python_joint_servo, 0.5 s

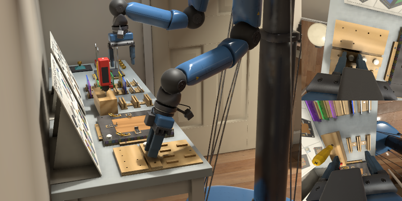R joints -8 8 100 0 -108 89, 478 -157 185, 0 0 -100, -99 -16 0, 76. L joints 31 -5 86 9 -62 -26, 425 385 37, 34 4 -94, 13 -99 0, 32. Torso joints 815. Base. Camera 525 1508 585, -9 -94 -33, -99 11 -5
right.servo_j([-0.144, 0.145, 1.739, 0.002, -1.884, 1.558])
right.gripper.move(0.076)
left.servo_j([0.535, -0.086, 1.493, 0.153, -1.090, -0.456])
left.gripper.move(0.032)
torso.move(0.815)
base.move(0.000, 0.000, 0.000)

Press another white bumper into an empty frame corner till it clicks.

right.servo_j([-0.144, 0.146, 1.737, 0.002, -1.883, 1.558])
left.servo_j([0.531, -0.080, 1.465, 0.153, -1.069, -0.456])
left.gripper.move(0.000)
